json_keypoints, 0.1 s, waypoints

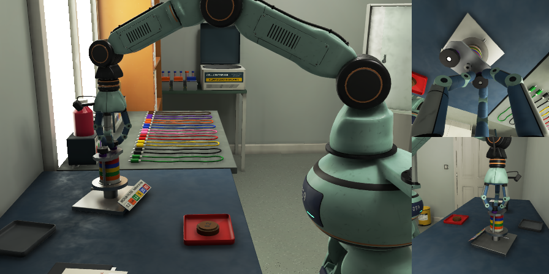R 620 -207 169, -1 -1 -100, -4 -100 1, 22, tips 0 -18 146, 17 2 145, -14 15 145. Base. Camera 416 1029 516, -5 -96 -26, -100 5 0
{"arm": {"points": [620.3, -206.1, 288.9, 620.4, -185.9, 168.8, 618.7, -227.7, 169.0], "thumb": [0.0, -18.5, 145.7], "index": [17.4, 1.7, 145.0], "middle": [-14.1, 15.2, 145.1]}, "base": [0.0, 0.0, 0.000]}

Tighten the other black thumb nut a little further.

{"arm": {"points": [619.6, -206.6, 289.8, 619.7, -193.4, 169.7, 617.6, -221.0, 169.9], "thumb": [0.5, -5.8, 139.6], "index": [-4.2, 9.8, 137.1], "middle": [-6.7, -8.3, 135.7]}, "base": [0.5, 0.0, 0.000]}
